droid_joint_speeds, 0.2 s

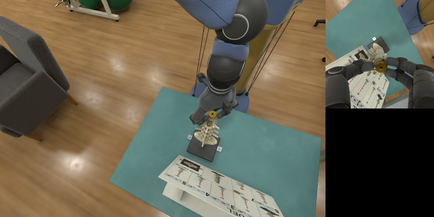R joints 112 5 -113 106 -64 15 38, 642 143 303, -1 0 -100, -89 46 1, 25, tips 0 -25 158, 15 23 160, -15 22 160. Torso joints 752. Base. Camera 927 216 871, -34 -36 -87, -57 81 -11

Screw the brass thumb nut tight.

[0.14, -0.08, -0.19, 0.01, 0.23, 0.10, -1.77, 0.83, 0.000, 0.000, 0.000, 0.000, 0.000, 0.000, 0.000, 0.000, 0.000, 0.006, 0.000, 0.000, 0.00]
